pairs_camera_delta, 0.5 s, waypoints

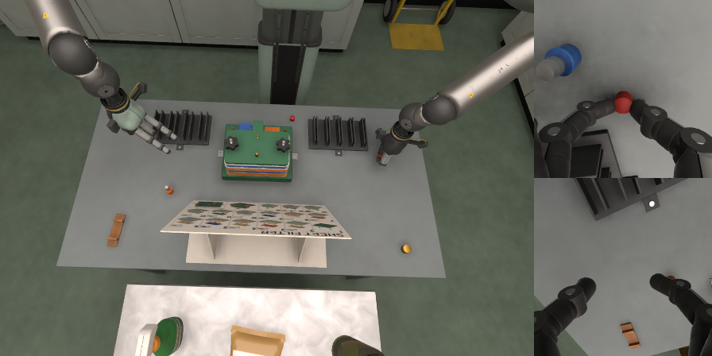R -367 -126 848, -3 37 93, 94 34 -11, 51, tips 0 -35 145, 23 102 129, 0 33 147, -23 102 130. L 387 -77 994, -3 37 93, -28 89 -36, 10, tips 0 15 144, 23 -91 139, 0 -13 145, -23 -89 139. Base. Camera 906, 3 -37 -93

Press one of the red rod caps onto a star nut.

R: position x=+0 y=+0 z=+0 grip=-1 index index_x=+0 index_y=+0 index_z=+0 middle middle_x=+0 middle_y=+0 middle_z=+0 ring ring_x=+0 ring_y=+2 ring_z=-1 | L: position x=-29 y=-19 z=-55 rotation rx=+0.4 ry=+0.5 rz=+0.1 grip=-10 thumb thumb_x=+0 thumb_y=-26 thumb_z=-15 index index_x=+0 index_y=+6 index_z=+4 middle middle_x=+0 middle_y=+39 middle_z=-25 ring ring_x=+0 ring_y=+11 ring_z=+6 | base forward=+0 left=+0 turn_left=+0.0
